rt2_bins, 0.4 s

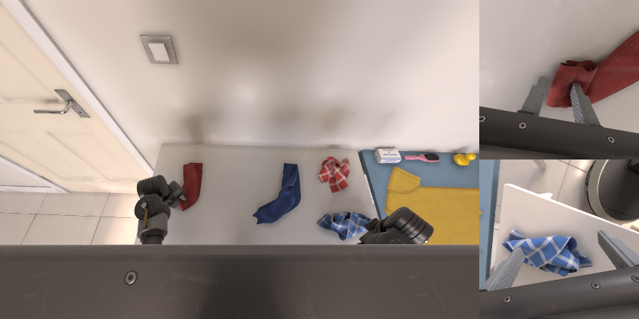R 235 -421 862, 0 0 -100, -51 86 0, 110. L 395 249 781, 12 -12 -99, 69 -70 17, 37. Base. Head 0 60. Camera 116 0 1608, 50 0 -87, 0 -100 0

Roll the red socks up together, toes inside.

0 128 128 128 128 128 128 0 128 128 130 128 128 128 169 128 128 128 128 128
